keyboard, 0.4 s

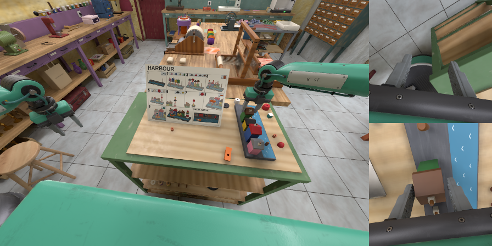R 339 447 469, -1 100 1, 99 1 -13, 52. L -503 433 334, 0 100 1, 73 -1 68, 59. Base. Camera 556, 0 76 65, 100 0 0

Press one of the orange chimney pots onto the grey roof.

R> a1 r16 q1
